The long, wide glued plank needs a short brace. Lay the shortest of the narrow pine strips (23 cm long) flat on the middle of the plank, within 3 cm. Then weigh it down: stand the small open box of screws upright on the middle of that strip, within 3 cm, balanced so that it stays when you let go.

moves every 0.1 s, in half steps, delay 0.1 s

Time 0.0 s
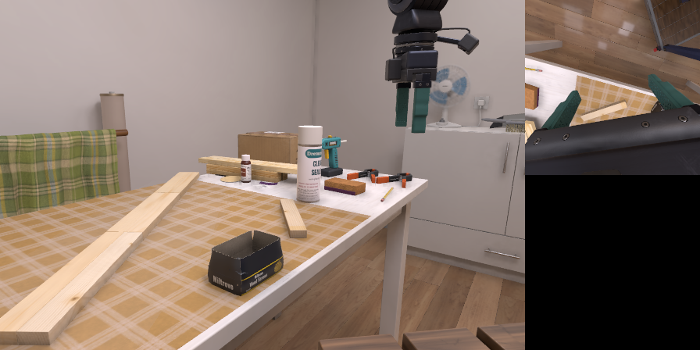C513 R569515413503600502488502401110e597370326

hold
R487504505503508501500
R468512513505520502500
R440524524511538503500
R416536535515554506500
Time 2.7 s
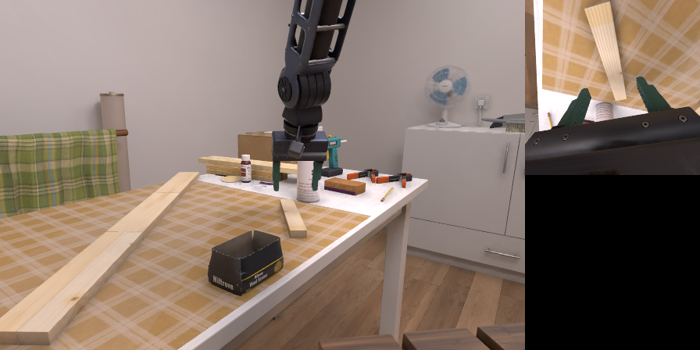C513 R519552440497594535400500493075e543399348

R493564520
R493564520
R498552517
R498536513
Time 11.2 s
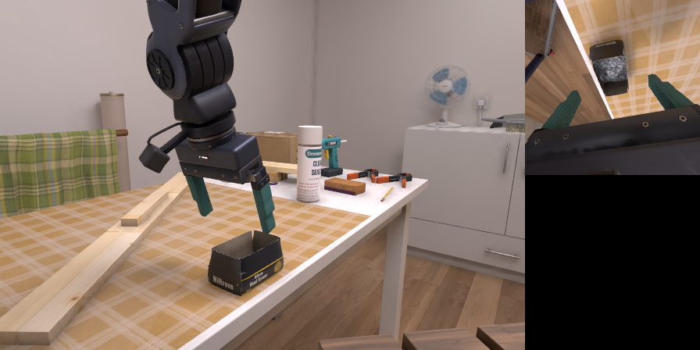C513 R493546373519594527418500558110e519398281

hold
hold
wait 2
R498500501
hold
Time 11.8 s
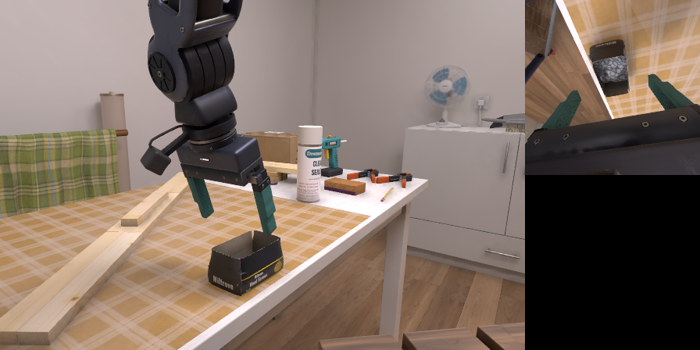C513 R493547373519594527418500558110e519398281

hold
hold
R505520504
R508542510
R511564517500502500500
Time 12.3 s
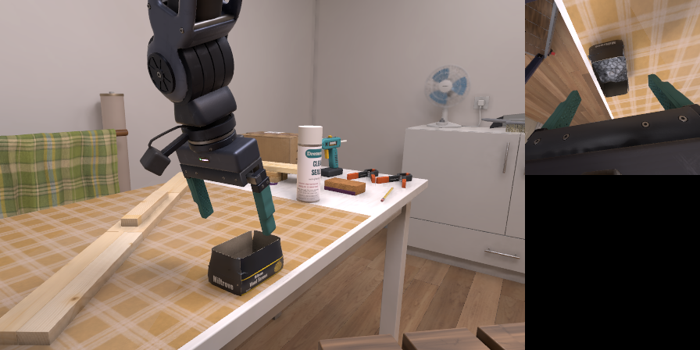C513 R493549374519594527418500558110e516400283

R515572519
R516572521
R514564517
R509546513
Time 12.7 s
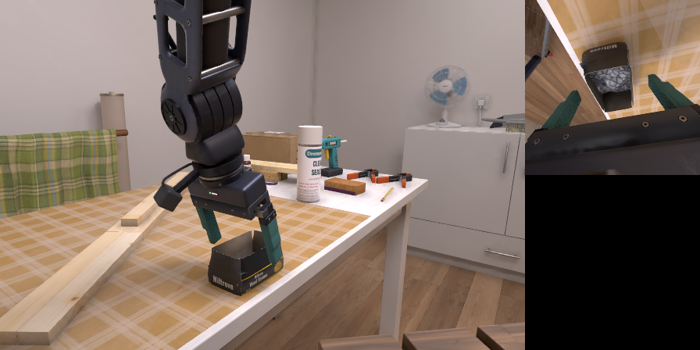C513 R495561377520594527419500558110e511406289

R508530510502500499460
R503514505502500499460
R501508502500500500460
hold
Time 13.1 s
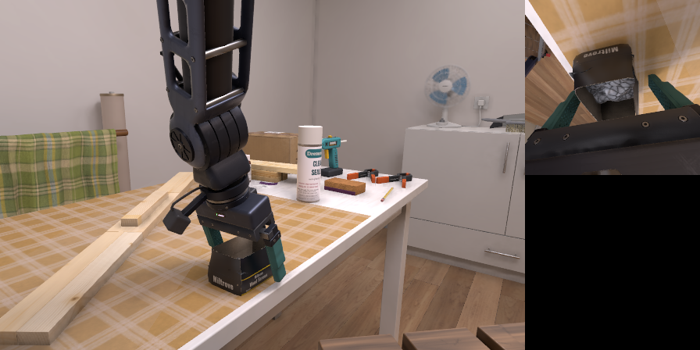C513 R497568379520594528419500558110e507411292

R500500500500500500479
hold
hold
R500498500500500500496
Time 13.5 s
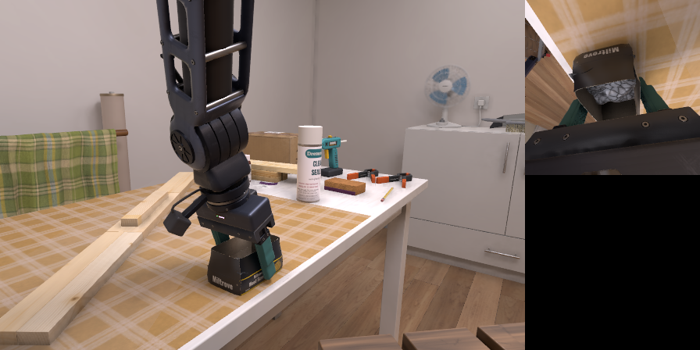C513 R497568379520594528419500558071e507411292

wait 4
R500482500500500500504
R500464500
R497438504
R490422510
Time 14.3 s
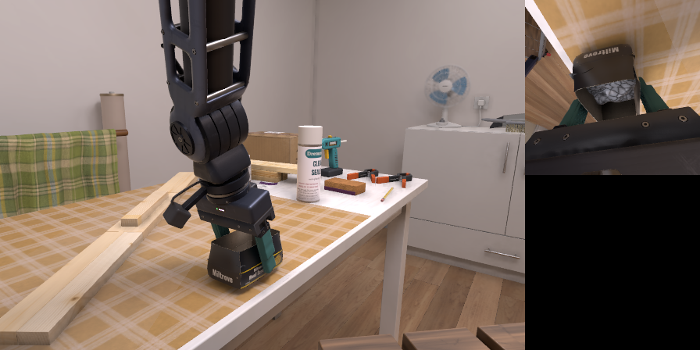C513 R497563379520594528419500558071e509408291

R472416529500496500500
R454424548500490500500
R437446569500482500500
R428468576500478500500
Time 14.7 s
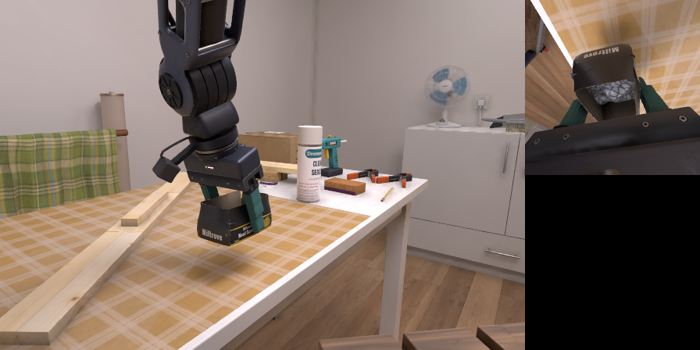C513 R489549387518594528415500553071e514403292

R423486581500476500500
R423494583500476500500
R423496583501476502500
R423496583501476502500
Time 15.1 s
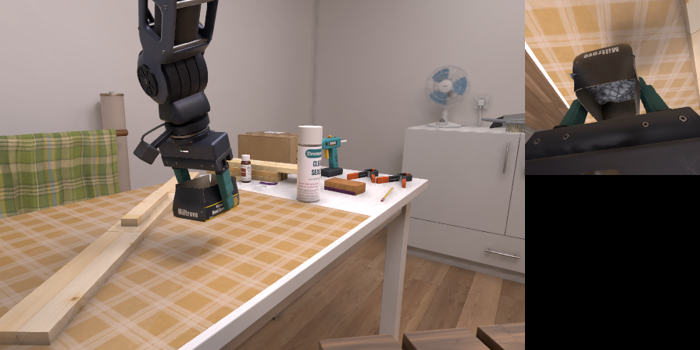C513 R476548401515594530409501541071e512406300

R424494583501476502500
R424496583500476500500
R424494583500474500500
R423496583501474502500
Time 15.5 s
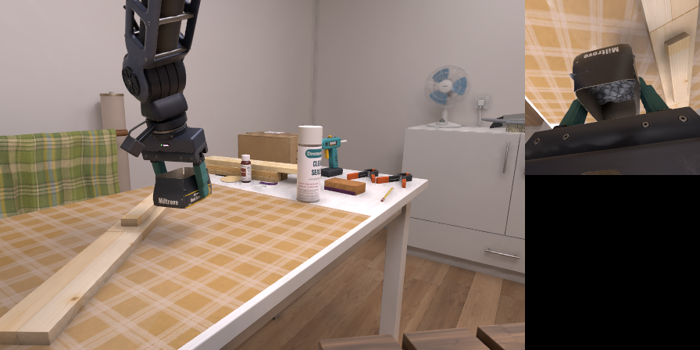C513 R460547419509594532403501524071e508415316

R422494582501476502500
R422496582501476502500
R422496582500476500500
R426498582500476500500
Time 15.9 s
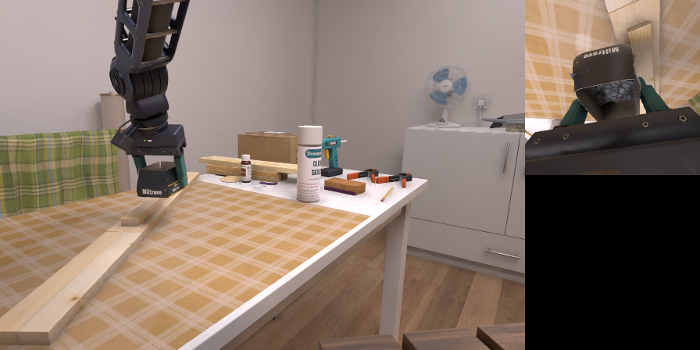C513 R445547434503594533400501508071e506424330

R429506575501482502500
R440514565501490502500
R460524543
R480526522
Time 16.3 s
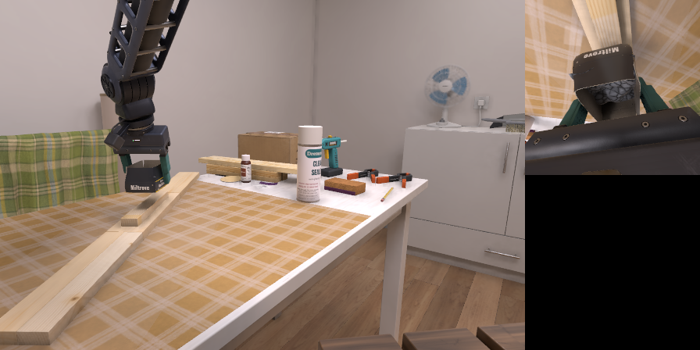C513 R434549446500594533400500500071e504433339

R492518507
R497506499
hold
hold
